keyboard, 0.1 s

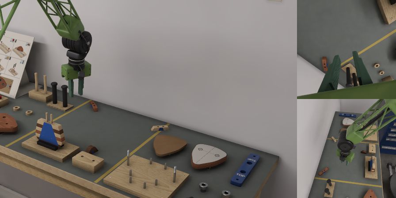R -266 752 1689, -5 100 5, -80 -1 -60, 32. Base. Camera 883, 2 41 91, 100 -4 0

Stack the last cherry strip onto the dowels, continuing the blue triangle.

> d6 f10 w20 e2
